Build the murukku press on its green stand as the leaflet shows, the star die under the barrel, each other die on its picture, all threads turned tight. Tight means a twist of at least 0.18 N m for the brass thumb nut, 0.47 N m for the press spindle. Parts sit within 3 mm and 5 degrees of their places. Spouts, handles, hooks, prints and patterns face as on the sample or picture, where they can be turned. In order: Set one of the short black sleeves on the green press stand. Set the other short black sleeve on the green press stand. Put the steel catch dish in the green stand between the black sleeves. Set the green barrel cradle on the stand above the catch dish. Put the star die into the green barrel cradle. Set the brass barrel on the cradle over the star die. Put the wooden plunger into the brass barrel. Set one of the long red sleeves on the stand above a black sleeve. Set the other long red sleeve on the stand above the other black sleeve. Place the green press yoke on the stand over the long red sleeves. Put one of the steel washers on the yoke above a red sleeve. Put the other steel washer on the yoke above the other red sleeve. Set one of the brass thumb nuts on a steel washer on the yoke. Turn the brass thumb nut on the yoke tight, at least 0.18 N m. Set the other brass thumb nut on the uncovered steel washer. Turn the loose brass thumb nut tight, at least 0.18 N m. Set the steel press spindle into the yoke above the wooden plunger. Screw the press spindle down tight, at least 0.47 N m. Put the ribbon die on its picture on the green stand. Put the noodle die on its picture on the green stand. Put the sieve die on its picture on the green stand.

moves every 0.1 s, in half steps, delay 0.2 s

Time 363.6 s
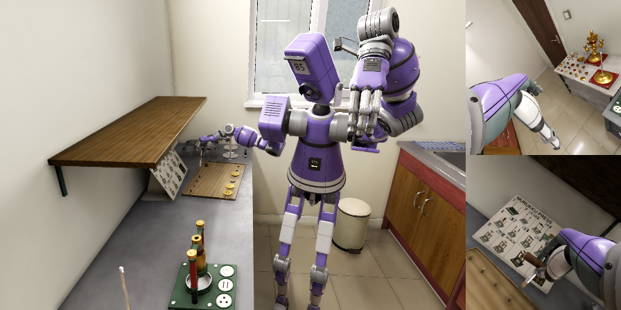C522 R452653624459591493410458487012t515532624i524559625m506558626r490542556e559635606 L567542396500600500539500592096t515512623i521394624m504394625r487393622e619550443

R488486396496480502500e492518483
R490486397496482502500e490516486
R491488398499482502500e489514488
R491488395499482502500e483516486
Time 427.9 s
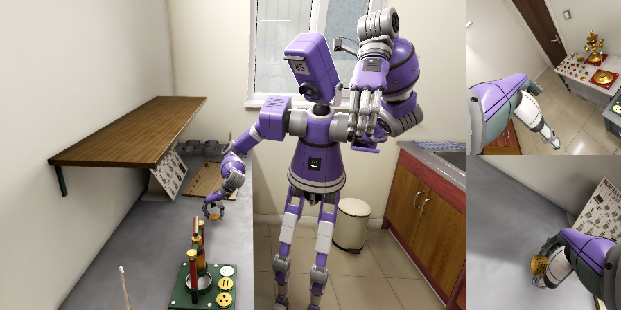C522 R480686510505600498404505526044t516515624i524574625m506574625r490543555e499636580 L567542396500600500539500592096t515512623i521394624m504394625r487393622e619550443

R522488399496470502500
R524484400497472501500e492516422
R525478399499472502500
R526474400498472503500
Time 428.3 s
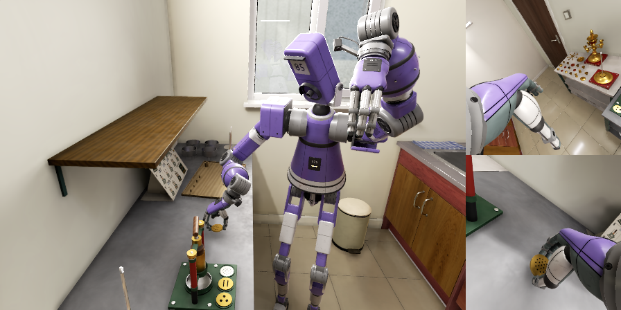C522 R484684488504600497400504503044t516515624i524574625m506574625r490543555e498641563 L567542396500600500539500592096t515512623i521394624m504394625r487393622e619550443

R527476402498474503500
R525482401501476503500
R525494399501478503500
R525506399501480503500
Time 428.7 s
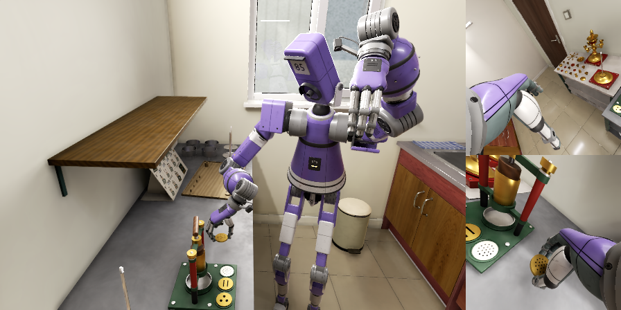C522 R491679463501600498402501481044t516515624i524574625m506574625r490543555e499643544 L567542396500600500539500592096t515512623i521394624m504394625r487393622e619550443

R520520405501482503500e520496424
R516528419499484504500
R511530445499490502500t500512499
R507528468499494502500
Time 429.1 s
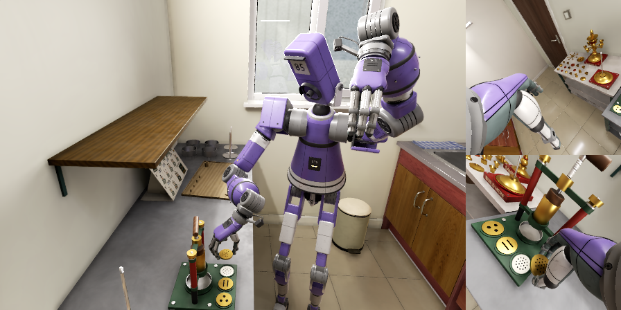C522 R494683445499600500405499470044t516515624i524574625m506574625r490543555e504643527 L567542396500600500539500592096t515512623i521394624m504394625r487393622e619550443

R503518488
hold
hold
hold
